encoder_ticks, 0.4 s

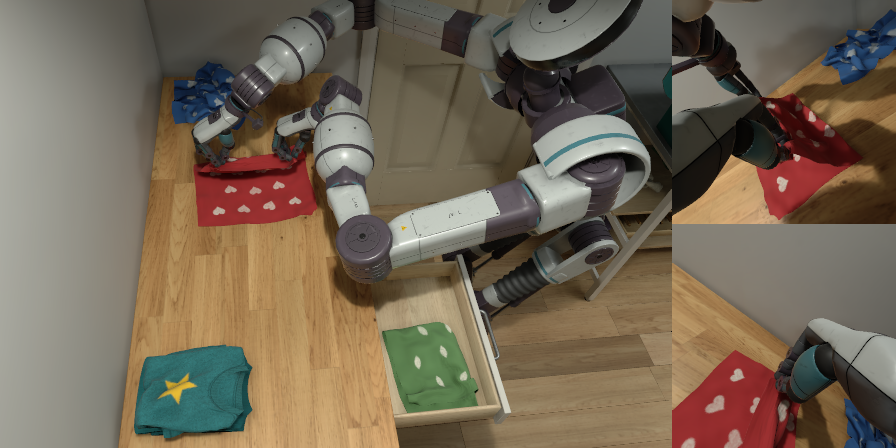R joints 114 44 -92 93 57 -59 53, 875 -174 936, 2 0 -100, 100 10 2, 0, tips 21 43 152, 29 54 152, 7 57 152. L joints 103 11 -84 106 38 -95 86, 660 -202 926, 2 0 -100, -100 7 -2, 0, tips 20 -55 152, 28 -72 155, 6 -70 152. Torso joints 424. Base. Camera 719 898 2019, -11 -60 -79, -99 11 5
3345,2547,1002,3105,2699,1373,2653,0,21,43,152,29,54,152,7,57,152,3221,2173,1088,3259,2478,963,3024,0,20,-55,152,28,-72,155,6,-70,152,424,0,0,2048

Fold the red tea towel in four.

3328,2520,990,3098,2671,1376,2685,0,25,74,139,28,38,143,7,49,148,3200,2198,1079,3274,2461,963,3038,0,26,-85,137,29,-48,144,7,-64,150,423,0,0,2048
